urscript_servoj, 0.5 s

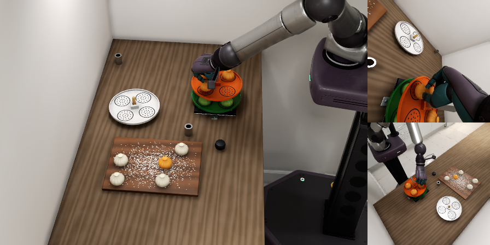R joints -66 49 -47 112 -21 18 61, 500 97 129, -9 -36 -93, 97 -25 0, 3, tips 15 33 124, 16 59 126, 6 44 69, -10 41 61, -21 40 55. Torso joints 816. Base. Camera 235 1464 1309, 17 -69 -71, -97 -24 0
servoj([-1.1486, 0.8579, -0.8258, 1.9543, -0.3699, 0.3225, 1.0594])
rq_move(247)
set_thumb([0.015, 0.033, 0.124])
set_index([0.016, 0.059, 0.126])
set_middle([0.006, 0.044, 0.069])
set_ring([-0.010, 0.041, 0.061])
set_little([-0.021, 0.040, 0.055])
set_torso([0.816])
set_base([0.000, 0.000, 0.0000])

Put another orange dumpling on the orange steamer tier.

servoj([-1.1396, 0.8801, -0.8166, 1.9420, -0.3637, 0.3144, 1.0648])
rq_move(255)
set_thumb([0.016, 0.036, 0.123])
set_index([0.016, 0.056, 0.125])
set_ring([-0.010, 0.041, 0.060])
set_little([-0.021, 0.040, 0.056])
set_base([0.000, 0.000, -0.0001])
